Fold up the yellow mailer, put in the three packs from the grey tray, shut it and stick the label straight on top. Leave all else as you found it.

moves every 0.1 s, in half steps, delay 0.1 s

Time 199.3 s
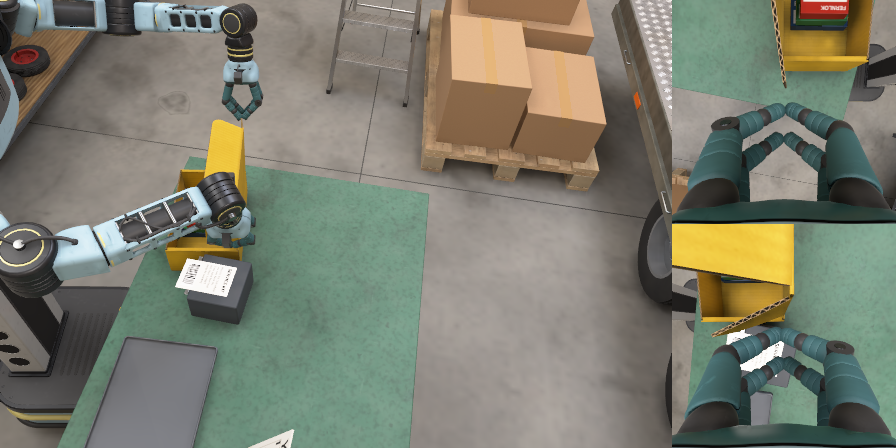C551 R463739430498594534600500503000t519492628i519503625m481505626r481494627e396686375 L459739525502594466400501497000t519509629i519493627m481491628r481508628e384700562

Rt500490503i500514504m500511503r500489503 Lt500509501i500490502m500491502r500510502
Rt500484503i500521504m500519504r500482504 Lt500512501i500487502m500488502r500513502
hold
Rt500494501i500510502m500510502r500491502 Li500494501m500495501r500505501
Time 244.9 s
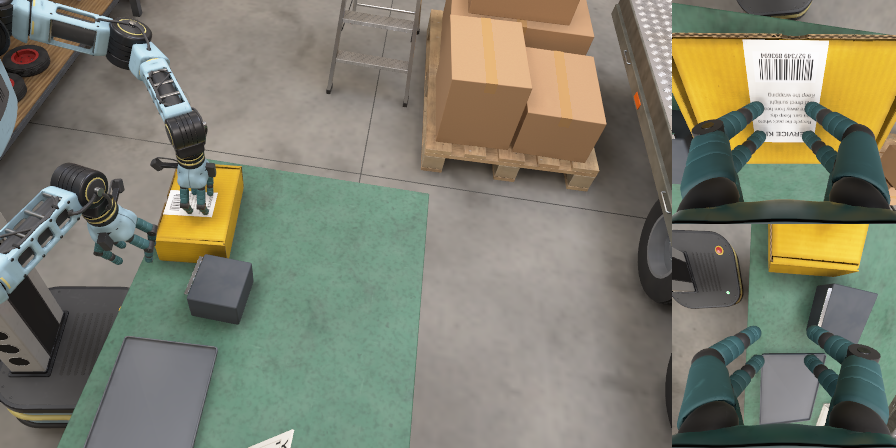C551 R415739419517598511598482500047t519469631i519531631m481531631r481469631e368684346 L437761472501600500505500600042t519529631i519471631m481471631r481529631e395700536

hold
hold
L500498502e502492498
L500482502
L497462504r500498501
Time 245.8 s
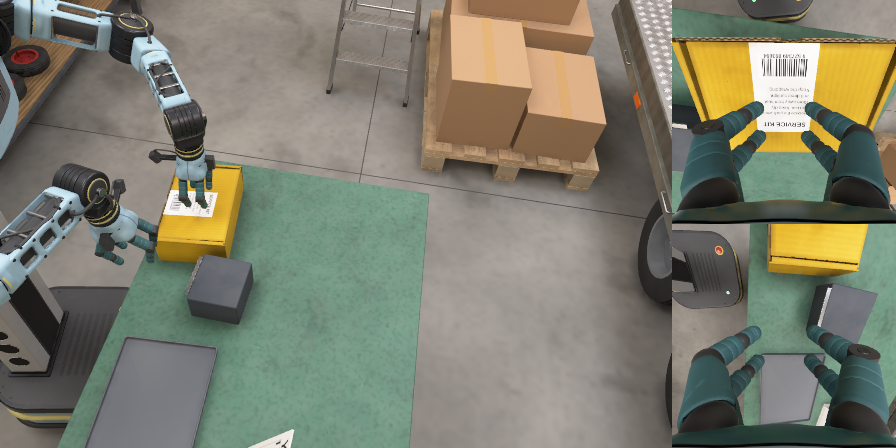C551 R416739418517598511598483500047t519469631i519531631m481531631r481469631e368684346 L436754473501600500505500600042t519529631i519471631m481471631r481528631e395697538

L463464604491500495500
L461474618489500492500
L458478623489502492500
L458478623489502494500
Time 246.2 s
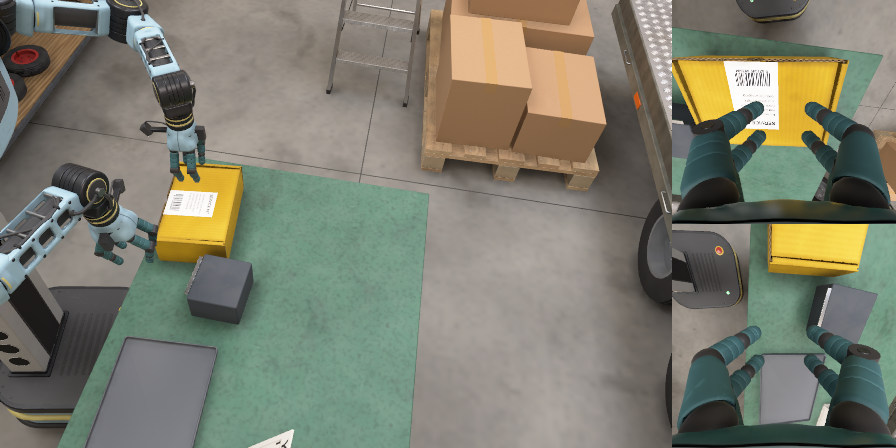C551 R415739419517598511598483500047t519469631i519531631m481531631r481469631e368684346 L431747488505600495505505600042t519529631i519471631m481471631r481529631e389696556

L456478623489502494500e404472615
L458478621489500494500
L459478617489500494500
L462480608491500495500
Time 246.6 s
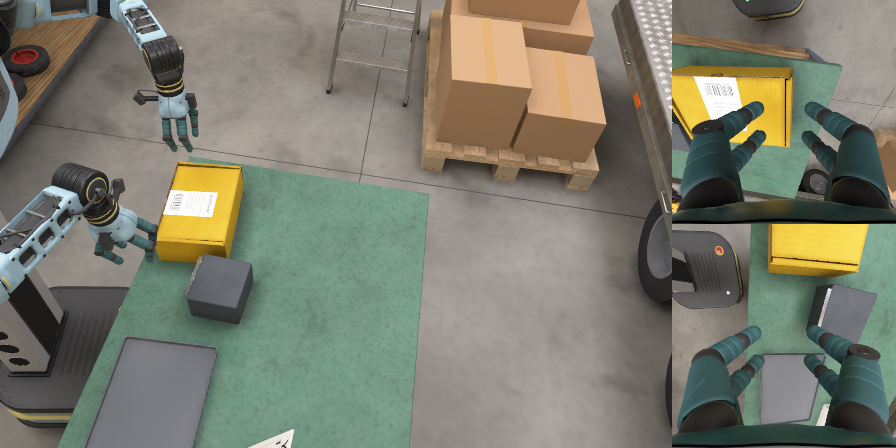C551 R415739419517598511598483500047t519469631i519531631m481531631r481469631e368684346 L424744508509599488507512599042t519529631i519471631m481471631r481529631e373692576

L468482592493500495500
L479488562494500497500
hold
hold
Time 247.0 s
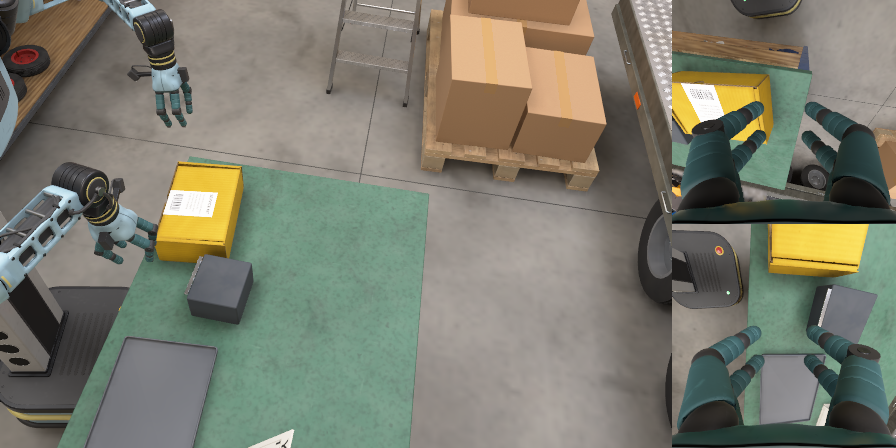C551 R415739419517598511598483500047t519469631i519531631m481531631r481469631e368684346 L419740523513598482507517598042t519529631i519471631m481471631r481529631e357686587

L498500500
hold
hold
hold
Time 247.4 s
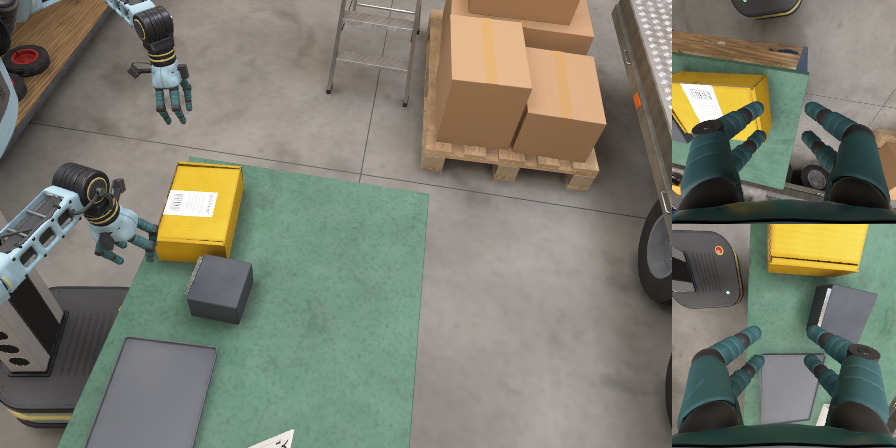C551 R416739419517598511598483500047t519469631i519531631m481531631r481469631e368684346 L419740524513598482507517598042t519529631i519471631m481471631r481529631e356686587

hold
hold
hold
hold
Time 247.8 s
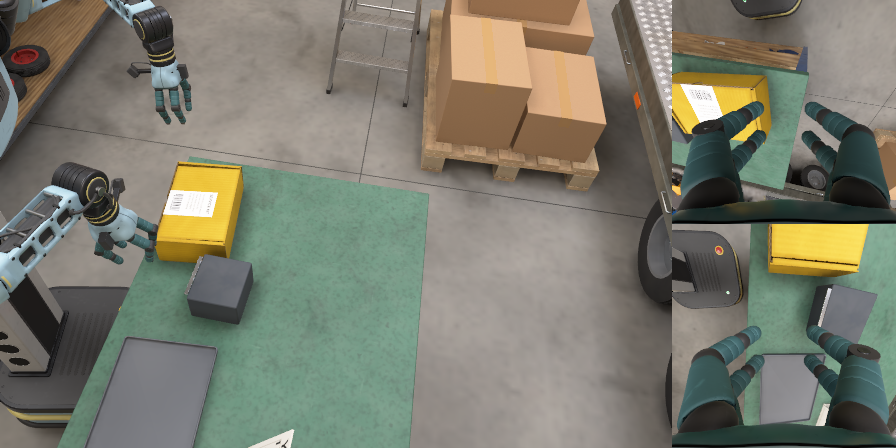C551 R415739419517598510598483500047t519469631i519531631m481531631r481469631e368684346 L418740525513598482507517598042t519529631i519471631m481471631r481529631e356686587

hold
hold
hold
hold
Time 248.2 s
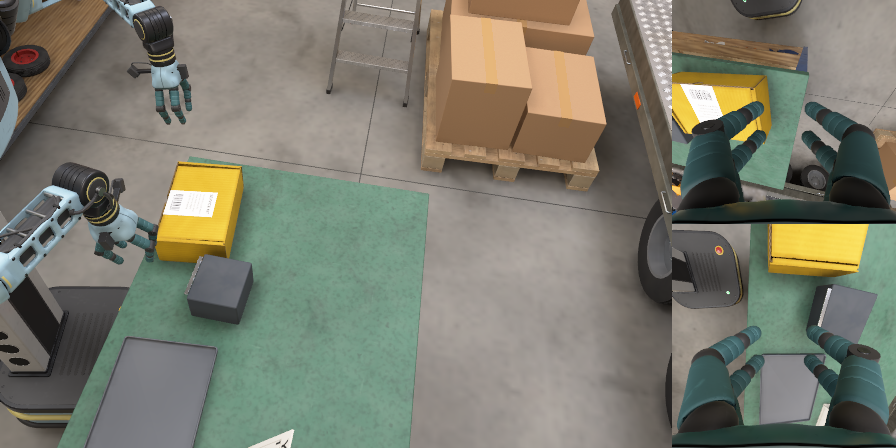C551 R415739419517598510598483500047t519469631i519531631m481531631r481469631e368684346 L419740525513598482507517598042t519529631i519471631m481471631r481529631e356686587

hold
hold
hold
hold
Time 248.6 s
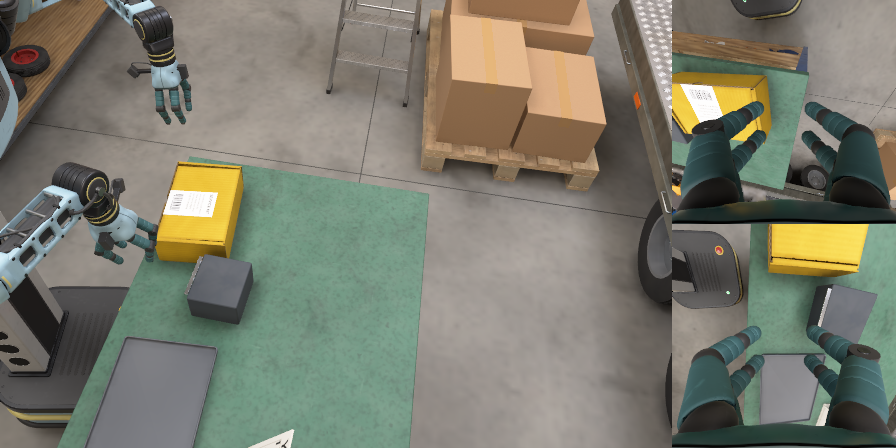C551 R415739419517598510598483500047t519469631i519531631m481531631r481469631e368684346 L419740525513598482507517598042t519529631i519471631m481471631r481529631e356686587

done
